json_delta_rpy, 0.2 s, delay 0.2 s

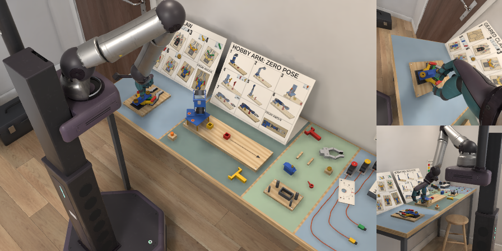R 363 71 113, 0 1 -100, 69 72 1, 24, tips 14 27 124, 23 66 125, 6 66 125, -10 40 66, -21 39 59. Base. Camera -446 -994 1248, 50 49 -72, 67 -74 -3

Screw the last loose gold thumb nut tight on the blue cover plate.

{"arm": {"position": {"x": 3.8, "y": -19.5, "z": 1.7}, "rotation": {"roll": -0.3, "pitch": 0.4, "yaw": -5.5}}}
